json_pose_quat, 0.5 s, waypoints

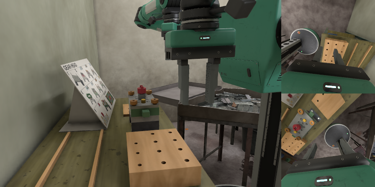R 367 -80 1098, 0 -1 -100, -59 -81 1, 81. L 456 329 1044, -1 0 -100, 100 -7 -1, 39. Camera 617 655 1141, -15 -96 -24, -99 17 -4
{"right": {"position": [0.367, -0.080, 1.098], "rotation": [0.003, 0.951, -0.310, -0.001], "gripper": 0.081}, "left": {"position": [0.456, 0.329, 1.044], "rotation": [0.001, -0.730, -0.684, 0.003], "gripper": 0.039}}

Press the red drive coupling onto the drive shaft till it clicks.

{"done": true}
